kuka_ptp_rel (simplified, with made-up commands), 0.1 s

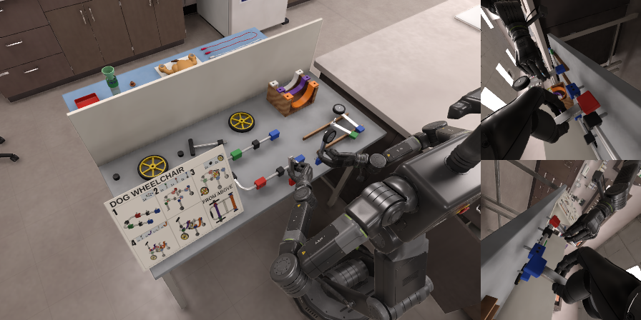R joints 44 34 -96 115 -56 -41 22, 395 48 115, 97 19 -15, -17 98 11, 14, tips 15 31 124, 24 61 126, 7 61 125, -10 43 56, -22 42 51. L joints -16 64 -24 132 -7 -19 -22, 377 222 112, 91 12 -41, -11 99 3, 15, tips 15 -33 124, 24 -63 125, 6 -63 125, -10 -43 56, -22 -42 51. Torso joints 390. Base. Camera -160 791 1179, 51 -30 -81, -46 -89 3

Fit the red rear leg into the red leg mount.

R: PTP_REL {A1 -0.49, A2 -2.89, A3 -0.53, A4 -1.60, A5 0.07, A6 -2.09, A7 -2.83}
R: GRIP(0.3)
L: PTP_REL {A1 -6.71, A2 -4.73, A3 7.72, A4 -2.33, A5 -7.60, A6 7.19, A7 2.24}
L: GRIP(0.2)
